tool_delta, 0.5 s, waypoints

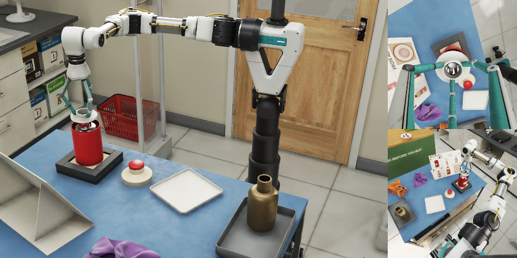R -413 891 1662, 0 100 0, 98 0 19, 49, tips 0 -29 198, 27 16 199, -27 16 199. Base. Camera 1140, 0 50 87, 100 0 0

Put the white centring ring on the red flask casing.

R500500519500500500485t500523494i463481486m537482486 B500500500
